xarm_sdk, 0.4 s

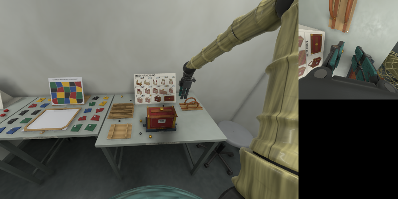R 719 -468 185, 0 0 -100, -98 21 0, 34. Base. Camera 135 -23 648, 78 -21 -59, -26 -97 0
arm.set_servo_cartesian([719.2, -468.3, 185.1, -179.9, -0.1, -101.9])
arm.set_gripper_position(262)
base.move(0.0, 0.0, 0.0)

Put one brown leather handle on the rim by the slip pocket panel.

arm.set_servo_cartesian([760.3, -561.7, 163.4, -179.6, -0.4, -101.9])
base.move(0.1, 0.1, 0.0)
